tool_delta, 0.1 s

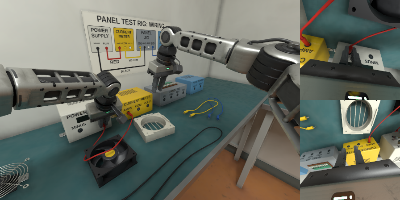R 31 179 524, -19 95 24, -77 0 -64, 24. L -188 292 431, -31 88 36, -77 -1 -64, 11. Base. Head -23 24. Camera 343, 0 41 91, 100 0 0

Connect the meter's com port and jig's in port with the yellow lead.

R499500502500500500500 L490501506501497500490
